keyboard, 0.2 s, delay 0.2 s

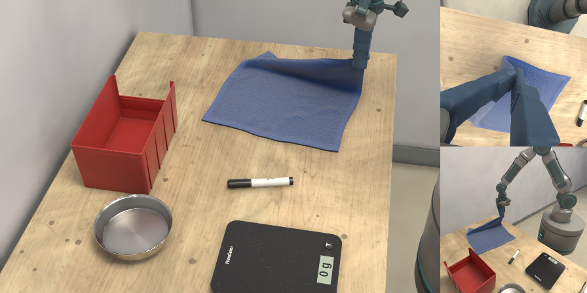R 276 856 1179, -1 100 -5, -33 -5 -94, 0. Camera 1867, -3 68 73, 100 5 0

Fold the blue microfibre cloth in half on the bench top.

> a16 f7 s40 i2 e1 l1
